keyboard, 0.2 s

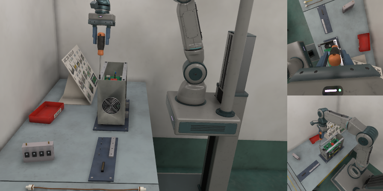R -179 227 1173, -1 97 -23, -98 3 17, 46. Base. Camera 639, 2 38 93, 100 -6 0

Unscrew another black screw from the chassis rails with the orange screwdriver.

> a1 f6 s1 q1
